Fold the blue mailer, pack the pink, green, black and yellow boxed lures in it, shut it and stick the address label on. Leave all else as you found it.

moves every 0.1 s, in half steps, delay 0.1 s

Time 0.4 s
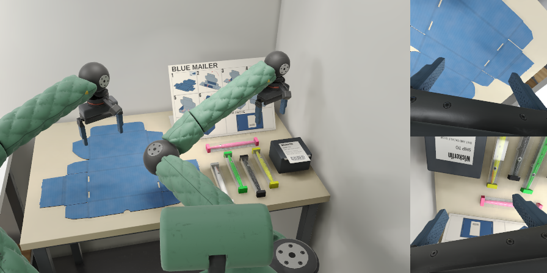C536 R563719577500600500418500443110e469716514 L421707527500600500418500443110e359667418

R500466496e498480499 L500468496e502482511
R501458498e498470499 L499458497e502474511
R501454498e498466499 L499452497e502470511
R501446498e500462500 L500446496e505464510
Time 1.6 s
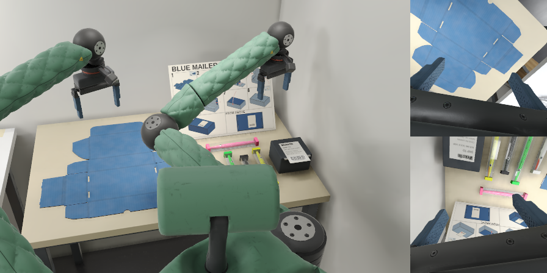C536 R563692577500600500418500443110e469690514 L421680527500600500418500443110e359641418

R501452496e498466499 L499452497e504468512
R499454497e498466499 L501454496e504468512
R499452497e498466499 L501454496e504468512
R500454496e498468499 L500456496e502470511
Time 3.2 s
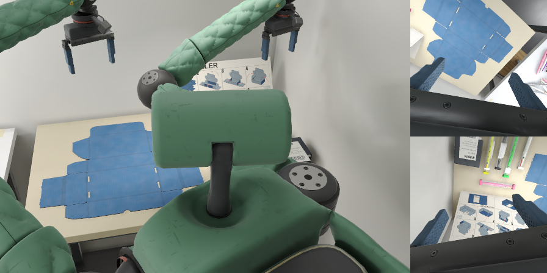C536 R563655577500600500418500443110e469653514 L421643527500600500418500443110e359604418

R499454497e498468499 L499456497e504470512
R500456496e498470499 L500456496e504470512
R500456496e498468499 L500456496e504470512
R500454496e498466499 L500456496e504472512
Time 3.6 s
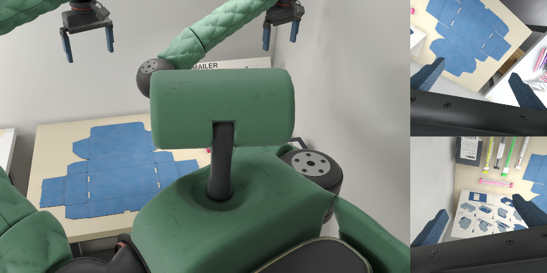C536 R563646577500600500418500443110e469644514 L421634527500600500418500443110e359595417

R501458496e498472499 L500460496e503476514
R501464496e498476499 L500466496e501476513
R499472497e496480499 L500472496e501478513
R499480497e497488497 L500480496e501490513
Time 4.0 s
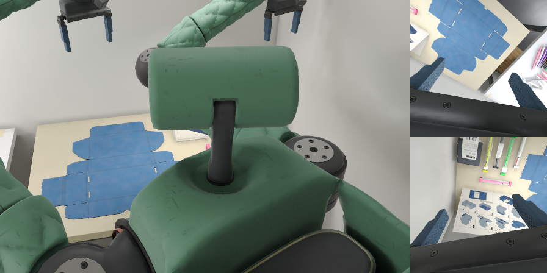C536 R563639577500600500418500443110e469637514 L421627527500600500418500443110e358587417

L499490497e503506514
R500494496 L499494497e506510513
hold
hold
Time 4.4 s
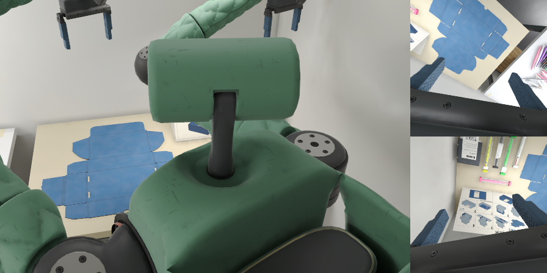C536 R563638577500600500418500443110e469636514 L420626527500600500418500443110e358586418

hold
hold
B500502498
B500508493
B499516486
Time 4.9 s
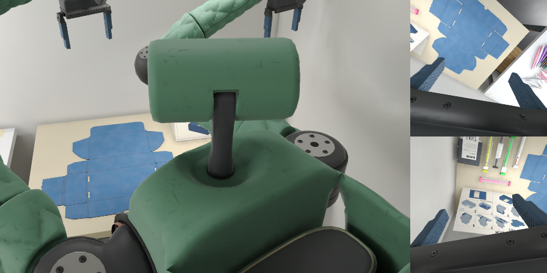C536 R563638576500600500418500443110e469636514 L421626527500600500418500443110e358586418

B499524480
B499532474
B499539467
B500545461
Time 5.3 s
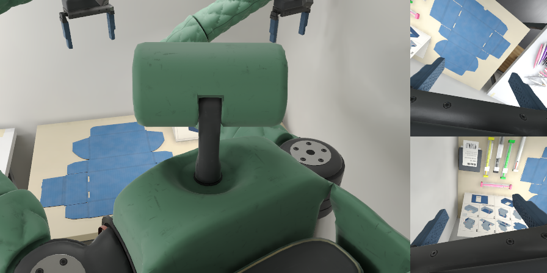C536 R568638566500600500414500449110e470636509 L423626526500600500414500449110e351586422

B500552456
B500556453
B500558451
B500562447
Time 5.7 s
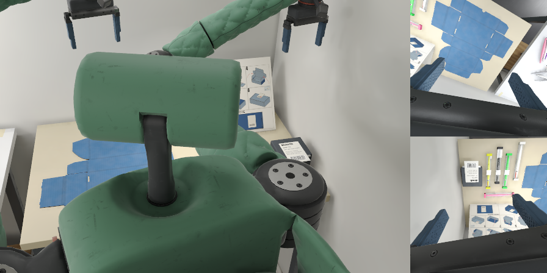C536 R576638544500600500408500461110e472636501 L427626525500600500408500461110e342586431

B500564446
B500563447
B500564446
B499562447
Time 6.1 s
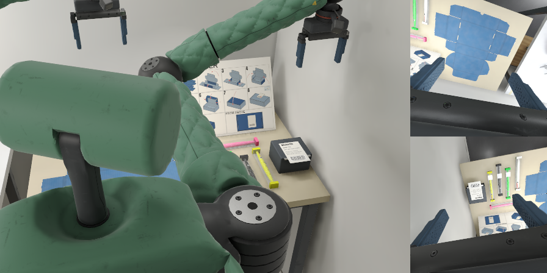C536 R582638517500600500403500476110e472636491 L432626522500600500403500476110e333586444

B499560449
B500555454
B500552456
B500545461
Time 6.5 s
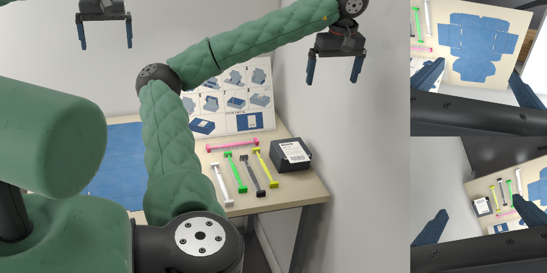C536 R584638491500600500400500491110e471636482 L436626518500600500400500491110e327586456

B499539466
B499532473
B500525479
B500517486
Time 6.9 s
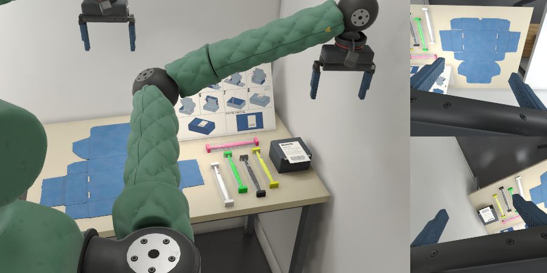C536 R582638475500600500400500501110e470636477 L438626516500600500400500501110e324586463

B499509493
hold
hold
hold
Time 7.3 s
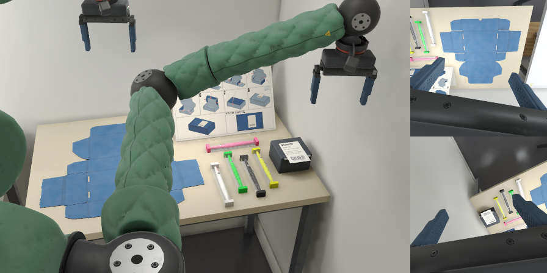C536 R582638471500600500400500502110e470636476 L438626515500600500400500502110e323586464

hold
hold
hold
hold
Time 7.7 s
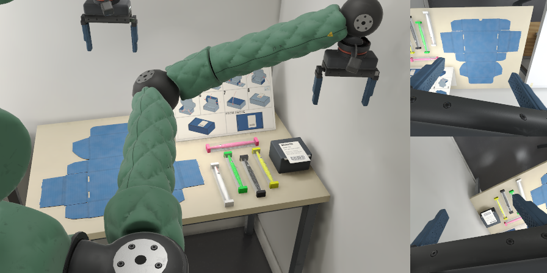C536 R582638471500600500400500502110e469636476 L439626515500600500400500502110e323586464

L500498496
L502502494499498497500
L505508493498498495500
L505514491494496493500
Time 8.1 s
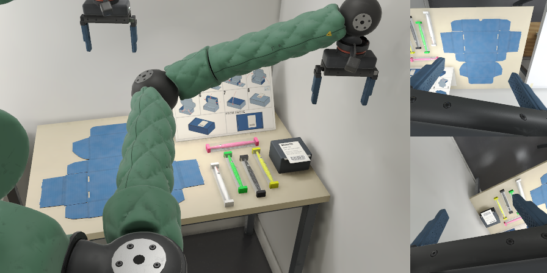C536 R582638471500600500400500502110e470636476 L439627515501600499400501501110e323587464

L508518490493494491500
L510522489491492488500e501532513
R497496497 L512526485488490485500e499536515
L517528483487488484500e499538515
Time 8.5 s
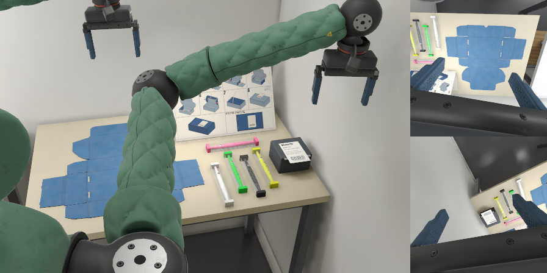C536 R582638472500600500400500502110e470636476 L442631514508599494400508496110e321592466

L520532480485488482500e498544516
L523534477482486480500e496554518
L523534477478482479500e493560519
L526536475476480478500e493564519
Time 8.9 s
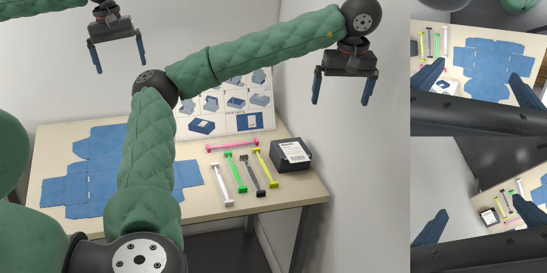C536 R582638471500600500400500502110e470636476 L447639509523596483403520484110e318600468

L527534474474478478500e490564516
L526534471470476476500e488568515
L526532471467474475500e486574514
L527528472464472476500e485576512
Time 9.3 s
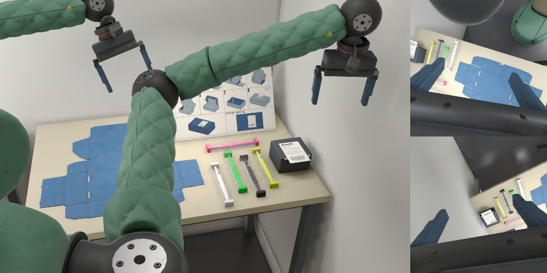C536 R582638471500600500400500502110e470636476 L453647504542585469412530463110e313612470

L527526472460468477500e484578509
L526522475457466478500e481580506
L523520479453466478500e480586503
L521518482448466479500e480588501
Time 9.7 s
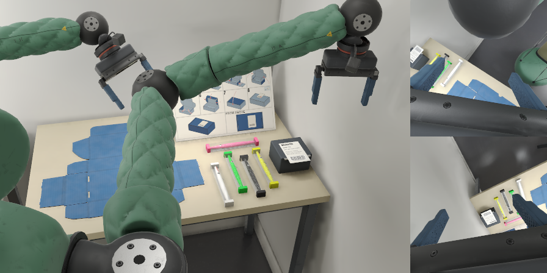C536 R582638471500600500400500502110e470636476 L459653499564565459430527434110e308627470

L518518485444464479500e481592499
L514516492440460482500e476594495
L507516498438460484500e476598489
L502516505435462485500e479596488
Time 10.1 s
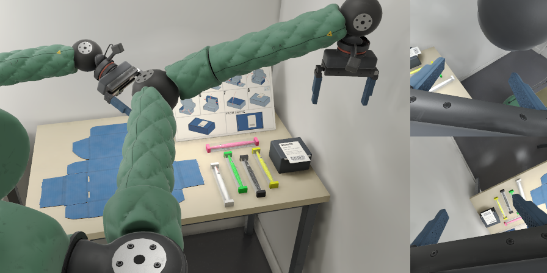C536 R582638471500600500400500502110e470636476 L463658497583537458455502411110e301644468

L498520512431462485500e478592484
L494532517426460486500
L487530525426462488500
L481544529421462488500
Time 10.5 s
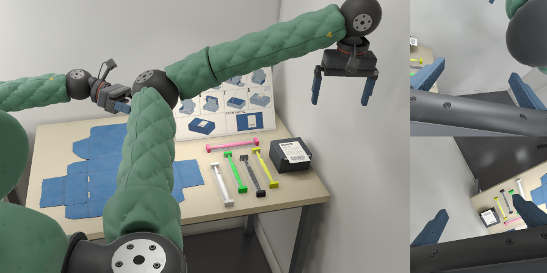C536 R582638471500600500400500502110e470636476 L463663501596509473479456412110e294661463

L477548534419462489500
L471556538414460490500
L463562542410460490500
L457576548402458489500
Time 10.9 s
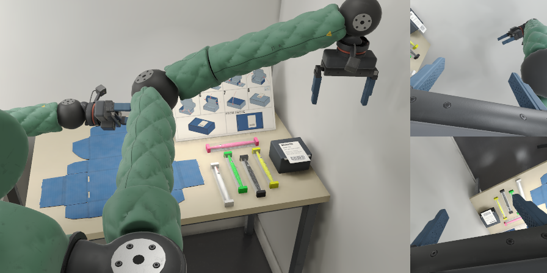C536 R582638471500600500400500502110e470636476 L457675509600493503495412452110e286678454

L454574549402456488500
L452576549402456488500
L449576547402454488500
L451566542411456487500e494544475
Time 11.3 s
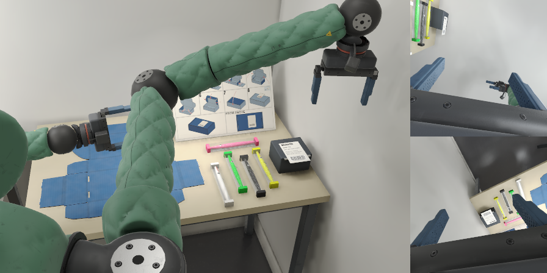C536 R582638471500600500400500502110e470636476 L447692520592500538491403523110e281692445

L451564535414456485500e498532482
L450556531418456487500e502524488
L451552523421456488500e505520491
L453548512426456488500e507518494
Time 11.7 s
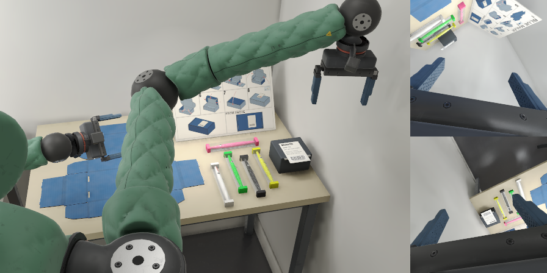C536 R582638471500600500400500502110e470636476 L436706528577524559466437570110e280699440

L454544504431456490500e508516496
L453540495435458491500e509512499
L455536488437458492500e508510501
L454536479439458492500e510510502
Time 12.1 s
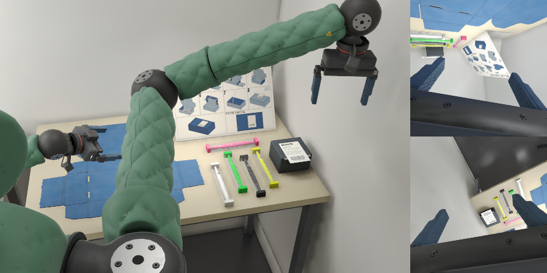C536 R582638471500600500400500502110e470636476 L425716529560550562437481576110e280702439

L457532471444460495500
L457530467446460497500
L459526461449460498500
L460522458452462502500e511516498
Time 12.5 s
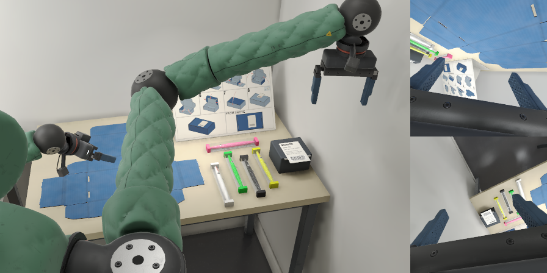C536 R582638471500600500400500502110e470636476 L416724523545573552417512554110e280704438

L461516456456466503500e513516499
L463514455458468504500e511514500
L465512455462468505500e510512502
L465508455466470507500e510510502
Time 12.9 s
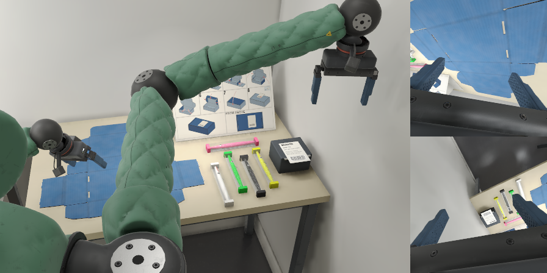C536 R582638471500600500400500502110e470636476 L407728513532588536406524525110e281707436

L467502456469474508500e509510499
L471500457472476507500e511510500
L472498460474478507500e510510502
L475498463478482509500e510510502
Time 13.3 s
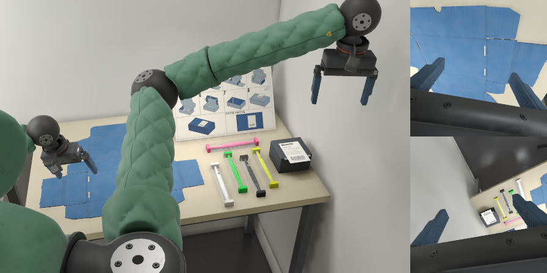C536 R582638471500600500400500502110e470636476 L400729505522595520402522500110e281708435

L476496466480484508500
L479496471483486506500
L481496476486486508500
L485494477489488507500e511508504
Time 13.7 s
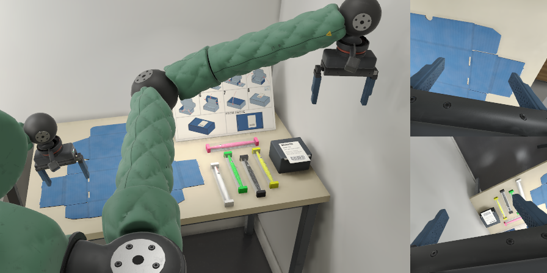C536 R582638471500600500400500502110e470636476 L395729498515599509402516486110e281709435

L488494481490492505500e512510502
L490496486492494504500
L493496491495496502500
hold
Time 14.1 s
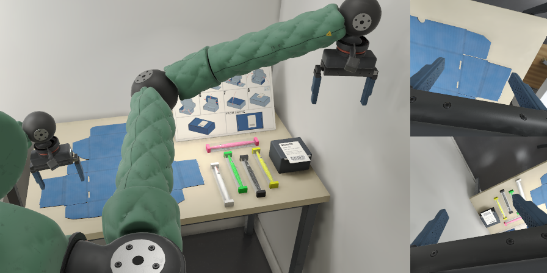C536 R582638471500600500400500502110e470636476 L393728495511599503403511479110e281710434

L500496496499500502500
hold
hold
hold
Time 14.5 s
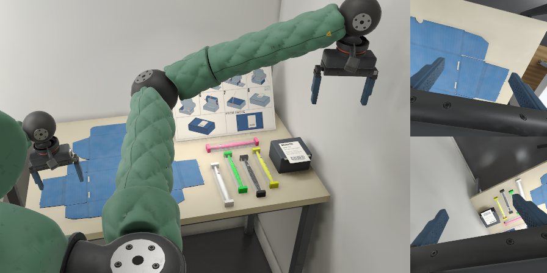C536 R582638471500600500400500502110e470636476 L392728494510599502403510479110e282710435

hold
hold
L501494496
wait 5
R503498497501502498500
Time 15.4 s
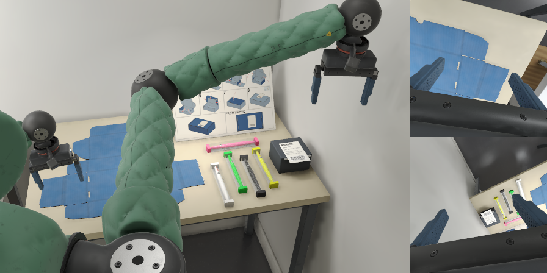C536 R582638471500600500400500502110e470636476 L393728494510599502403510479110e282710435

R508496496501502496500e502518501
R510496495504504495500e508522501
R514496497505504493500e508526501
R516494497506504489500e508532501 Le507500505
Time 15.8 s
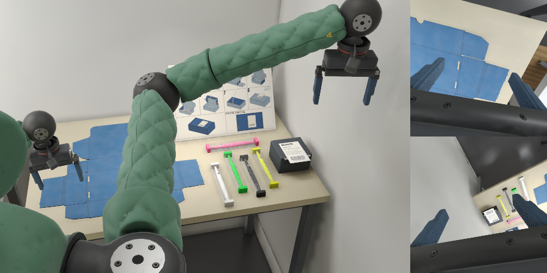C536 R584638471504600502400504505110e471639476 L393728494510599502403510479110e282710435

R518492496507506488500e513540500
R520490497507508488500e515540499
R522488498507508486500e517544500 Le506502500
R522484498510508484500e518544498
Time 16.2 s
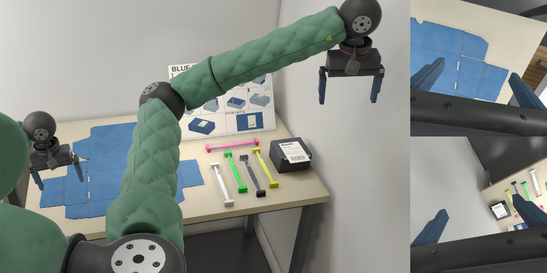C536 R588635471514599506401513511110e475645477 L393727494510599502403510479110e282709435

R524490498511508483500e520560497
R525480503512508479500e521558495
R522478504513506477500e520564492
R519476507513506477500e521568491
